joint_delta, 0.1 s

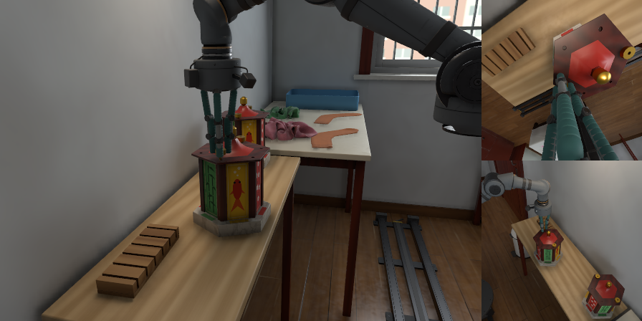R joints 18 -2 50 58 -25 85 -55, 666 -181 973, 0 -1 -100, 26 -97 0, 23. Torso joints 774. Base. Camera 396 595 1214, 26 -91 -31, -96 -27 -1

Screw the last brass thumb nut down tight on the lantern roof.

R500500501510504487505494 B500500500
